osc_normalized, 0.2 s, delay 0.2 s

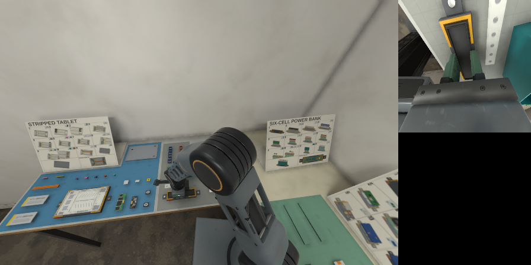R 289 288 852, 0 0 -100, 98 19 0, 25. Base. Camera 22 172 1530, 72 6 -69, 8 -100 0

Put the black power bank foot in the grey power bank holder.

[0.000, 0.000, 0.000, 0.000, 0.000, 0.000, 0.15, 0.000, 0.000, 0.000]
